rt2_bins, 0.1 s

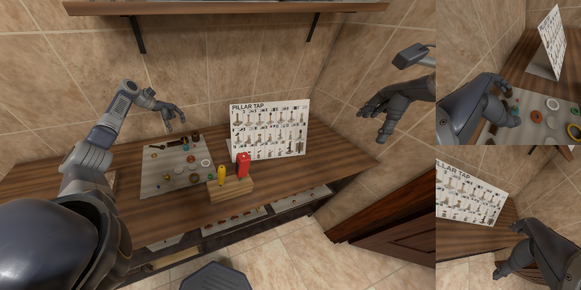R 532 -260 388, 0 0 -100, 100 0 0, 96, tips 15 -12 123, 21 106 124, 4 106 125, -13 107 122, -28 104 102. L 604 397 193, -15 -43 -89, -96 26 3, 67, tips 15 -4 125, 24 -86 125, 6 -86 125, -10 -40 66, -22 -39 60. Base. Head 18 44. Camera 112 26 615, 68 22 -70, 31 -95 0

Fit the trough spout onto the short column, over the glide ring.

0 128 128 128 128 128 128 0 128 128 128 128 128 128 128 128 128 128 128 128 128 128 128 135 131 114 136 125 136 90 128 126 129 128 128 128 128 128 128 128 128 128 128 128 128 128 128 128 128 128
